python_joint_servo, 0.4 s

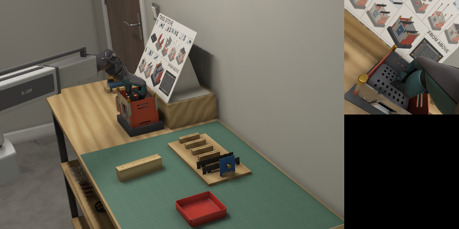R joints -16 84 199 -27 -57 48, 807 157 112, 0 0 -100, 92 -39 0, 0, tips 15 41 121, 24 53 121, 6 54 122, -8 29 64, -17 31 56. Torso joints 706. Base. Camera -549 -1551 964, 61 68 -39, 71 -69 -9
arm.servo_j([-0.278, 1.462, 0.199, -0.469, -0.986, 0.844])
arm.gripper.move(0.000)
arm.move_thumb(0.015, 0.041, 0.121)
arm.move_index(0.024, 0.053, 0.121)
arm.move_middle(0.006, 0.054, 0.122)
arm.move_ring(-0.008, 0.029, 0.064)
arm.move_little(-0.017, 0.031, 0.056)
torso.move(0.706)
base.move(0.000, 0.000, 0.000)

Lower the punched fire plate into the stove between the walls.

arm.servo_j([-0.278, 1.440, 0.201, -0.476, -0.967, 0.857])
arm.move_thumb(0.016, 0.058, 0.113)
arm.move_index(0.021, 0.044, 0.117)
arm.move_middle(0.005, 0.045, 0.117)
arm.move_ring(-0.008, 0.029, 0.063)
arm.move_little(-0.016, 0.031, 0.058)
